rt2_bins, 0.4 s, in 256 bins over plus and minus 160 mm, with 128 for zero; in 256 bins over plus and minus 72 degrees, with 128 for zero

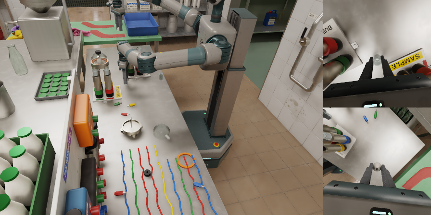R 693 -404 258, 0 0 -100, 62 -78 0, 31. L 640 14 33, 0 0 -100, 19 98 0, 28. Base. Camera 531 1359 888, -9 -77 -64, -100 9 4

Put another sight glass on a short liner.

0 128 128 128 128 128 128 203 127 123 185 128 128 128 207 128 128 128
